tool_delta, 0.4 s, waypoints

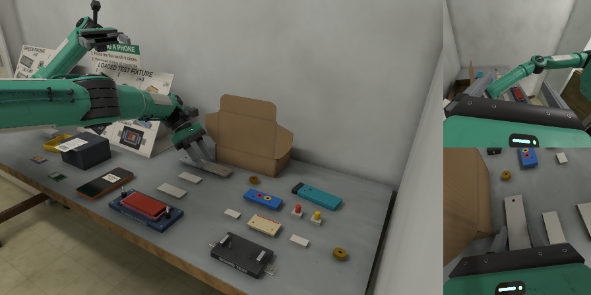R -50 487 897, 55 75 -36, -54 0 -84, 43. L -344 137 999, 56 8 -82, -83 2 -56, 110. Camera 517, 0 44 90, 100 -1 0

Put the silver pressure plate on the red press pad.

R539532456500500500490 L500500500500500500500
